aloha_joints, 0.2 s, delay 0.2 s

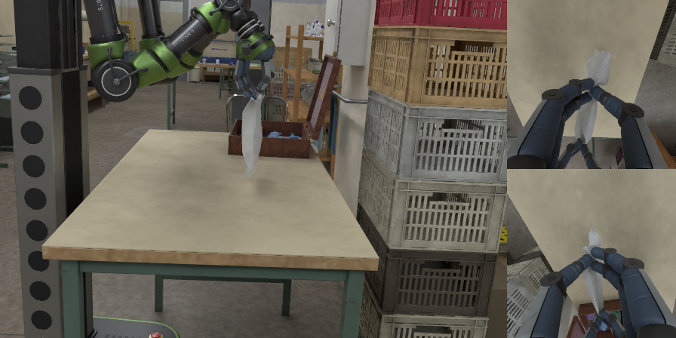R joints -25 3 128 -19 -95 -158, 461 -82 1127, 0 0 -100, -100 7 0, 0, tips 0 -7 147, 12 8 147, -12 5 147. L joints -28 4 127 -20 -95 -156, 461 64 1128, 0 0 -100, 100 8 0, 0, tips 0 7 146, 12 -5 147, -12 -5 147. Torso joints 784. Base. Camera 593 -1505 1286, -8 97 -25, 99 9 5
[-0.483, 0.073, 2.216, -0.348, -1.664, -2.728, 0.00, 0.000, 0.007, 0.146, 0.012, -0.005, 0.147, -0.012, -0.005, 0.147, -0.439, 0.053, 2.239, -0.325, -1.653, -2.765, 0.00, 0.000, -0.007, 0.147, 0.012, 0.008, 0.147, -0.012, 0.005, 0.147, 0.784, 0.000, 0.000, 0.000]

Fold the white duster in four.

[-0.484, 0.026, 2.155, -0.353, -1.565, -2.695, 0.00, 0.000, -0.008, 0.138, 0.012, 0.007, 0.142, -0.012, 0.007, 0.141, -0.433, 0.005, 2.179, -0.320, -1.551, -2.736, 0.00, 0.000, 0.011, 0.138, 0.012, -0.006, 0.141, -0.012, -0.006, 0.142, 0.784, 0.000, 0.000, 0.000]
